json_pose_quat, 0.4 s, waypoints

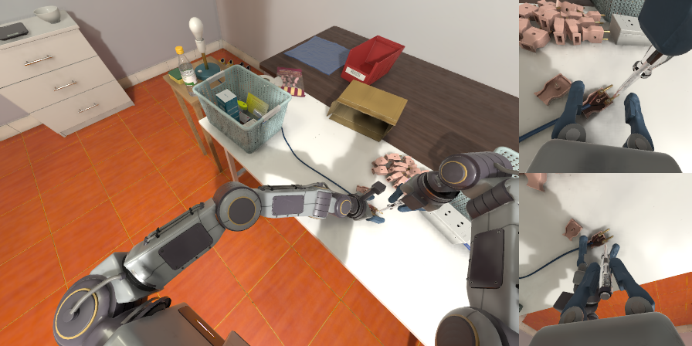R 550 -181 129, 6 0 -100, -37 -93 -2, 12. L 560 -167 32, 55 -69 -47, -78 -63 0, 58. Base. Camera 215 36 559, 42 28 -87, 55 -83 0
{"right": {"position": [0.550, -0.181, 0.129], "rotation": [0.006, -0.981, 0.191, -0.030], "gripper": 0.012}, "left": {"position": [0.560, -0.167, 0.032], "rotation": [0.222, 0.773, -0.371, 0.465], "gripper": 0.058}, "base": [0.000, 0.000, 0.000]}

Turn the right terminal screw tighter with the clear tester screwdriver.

{"right": {"position": [0.551, -0.176, 0.129], "rotation": [0.007, -0.981, 0.190, -0.030], "gripper": 0.000}, "left": {"position": [0.561, -0.163, 0.031], "rotation": [0.221, 0.773, -0.370, 0.465]}}
